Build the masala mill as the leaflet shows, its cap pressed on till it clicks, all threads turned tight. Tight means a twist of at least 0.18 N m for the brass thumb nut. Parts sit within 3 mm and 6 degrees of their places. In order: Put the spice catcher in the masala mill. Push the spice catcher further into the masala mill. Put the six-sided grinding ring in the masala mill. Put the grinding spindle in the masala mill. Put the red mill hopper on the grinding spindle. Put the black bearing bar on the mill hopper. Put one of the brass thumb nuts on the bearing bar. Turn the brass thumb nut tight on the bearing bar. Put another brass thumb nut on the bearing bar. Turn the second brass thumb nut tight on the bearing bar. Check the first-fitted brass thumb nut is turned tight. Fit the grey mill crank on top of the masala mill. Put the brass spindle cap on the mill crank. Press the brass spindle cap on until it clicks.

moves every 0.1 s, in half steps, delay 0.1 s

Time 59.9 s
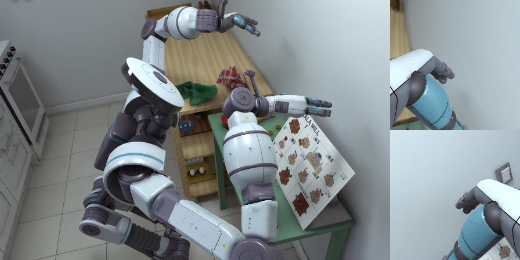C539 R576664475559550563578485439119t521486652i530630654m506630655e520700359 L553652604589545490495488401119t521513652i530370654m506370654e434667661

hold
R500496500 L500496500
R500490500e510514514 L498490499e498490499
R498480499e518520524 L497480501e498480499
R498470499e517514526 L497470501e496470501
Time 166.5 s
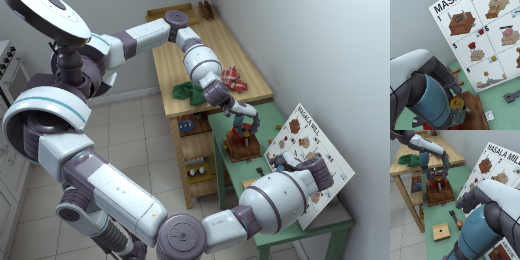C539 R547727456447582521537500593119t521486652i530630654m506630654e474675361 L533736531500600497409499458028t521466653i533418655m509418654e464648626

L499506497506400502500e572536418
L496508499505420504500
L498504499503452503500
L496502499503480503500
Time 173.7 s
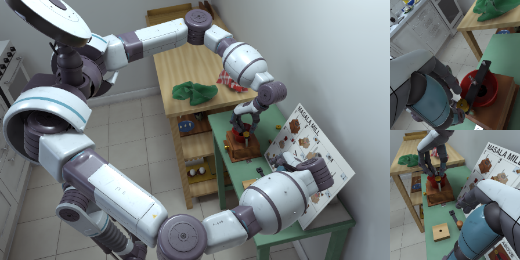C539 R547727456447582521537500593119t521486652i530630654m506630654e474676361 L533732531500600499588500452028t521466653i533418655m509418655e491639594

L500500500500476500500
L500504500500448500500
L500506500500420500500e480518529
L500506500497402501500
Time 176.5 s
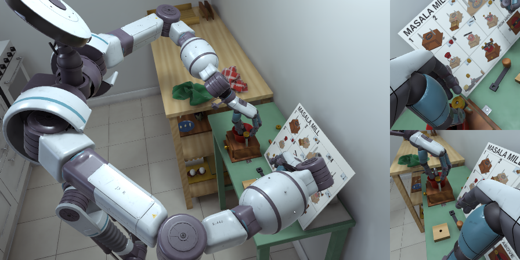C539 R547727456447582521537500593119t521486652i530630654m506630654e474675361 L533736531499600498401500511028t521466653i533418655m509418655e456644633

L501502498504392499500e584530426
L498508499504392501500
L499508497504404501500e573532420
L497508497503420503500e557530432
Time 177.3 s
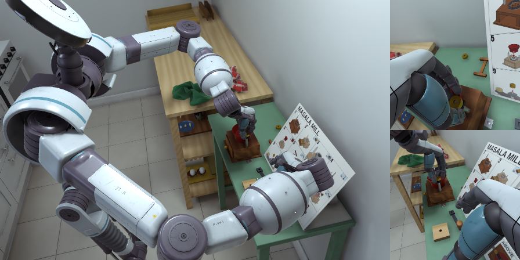C539 R547727456447582521537500593119t521486652i530630654m506630654e474675361 L533738531500600498447499415028t521466653i533418655m509418655e477655611

L500500500502500501500
hold
Lt500499500i500501500m500501500
Lt500496500i500504500m500505500
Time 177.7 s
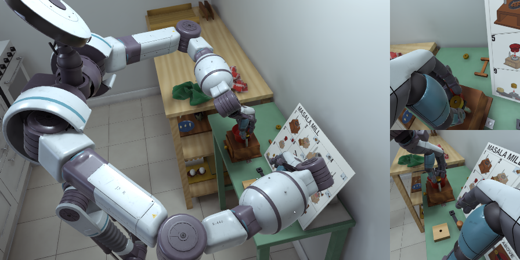C539 R547727456447582521537500593119t521486652i530630654m506630654e474675361 L533737531500600499447499415028t521466653i533418655m509418655e478655611

L499500502t500492500i500508500m500508500
L501500503i500505500m500506500
Lt500501500i500506500m500501500
Lt501492498i500503499m499504498
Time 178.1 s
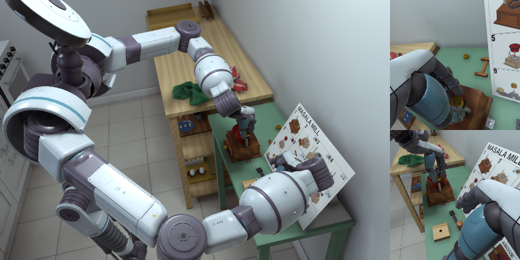C539 R547727456447582521537500593119t521486652i530630654m506630654e474675361 L533737532500600499447499415020t521463654i534423655m509423655e478655611

L500502500t502481494i499507497m499508496
L500502500500518500500t503473491i498510496m499511495
L500500500502544501500t502475492
L499500502500574500500t502475491i498511496m500511495e458468554
L499500502500596500500t502474491i498512496
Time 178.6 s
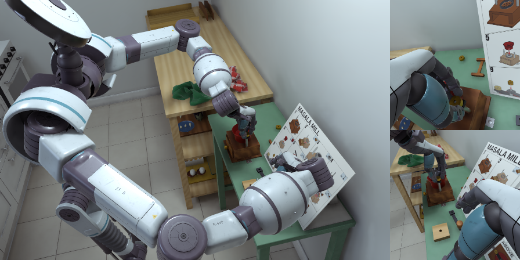C539 R547727456447582521537500593119t521486652i530630654m506630654e474675361 L533738531499600500436500423016t522461653i534424654m508425654e476654613

L501500503498610499500e420462582
L501500503498614499500
L501500503497610501500e420466567
L501500503497602501500
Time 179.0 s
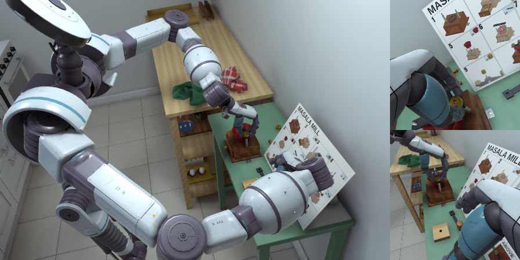C539 R547727456447582521537500593119t521486652i530630654m506630654e474675361 L533738531499600501401499484016t522461653i534425654m509425654e463647627

L501500503496592501500e456464534
L500500500496580501500
L502500501497568501500
L502500501497560501500e505458497
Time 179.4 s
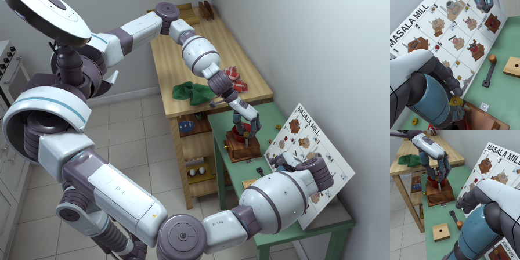C539 R547727456447582521537500593119t521486652i530630654m506630654e474675361 L533738531499600501412499547016t522461653i534424654m509425654e454640634

L502500501498554499500
L502500501498548499500
L502500501499546502500
L502500501499546502500e508514494
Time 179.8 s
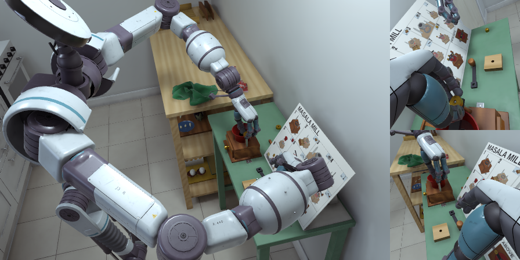C539 R547727456447582521537500593119t521486652i530630654m506630654e474675361 L533738531500600500436500577016t522461653i534424654m509425654e455633633

L503500499499548502500e503542499
L503500499499556502500e503562499
L500500500499566502500
L501500498499578502500
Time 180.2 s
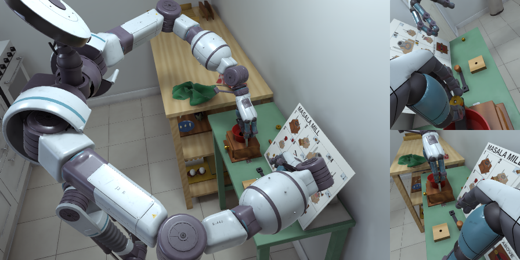C539 R547727456447582521537500593119t521486652i530630654m506630654e474675361 L533737531500600500466500594016t523461653i534424654m509425654e457639632

L501500498499590502500e551532457
L501500498499602502500
L499500497501606503500t497474491e576516430
L499500497501594503500
